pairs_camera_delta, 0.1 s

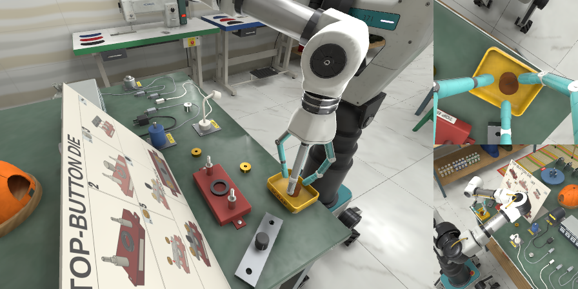R 181 87 510, 3 76 65, 51 55 -66, 40, tips 0 -26 199, 23 13 199, -23 13 199. Base. Camera 444, -2 -76 -65

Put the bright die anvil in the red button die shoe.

position x=-32 y=-44 z=-11 rotation rx=+0.0 ry=-1.1 rz=-1.0 grip=+1 thumb thumb_x=+0 thumb_y=-1 thumb_z=+0 index index_x=+1 index_y=+0 index_z=+0 middle middle_x=-1 middle_y=+0 middle_z=+0 | base forward=+0 left=+0 turn_left=+0.0
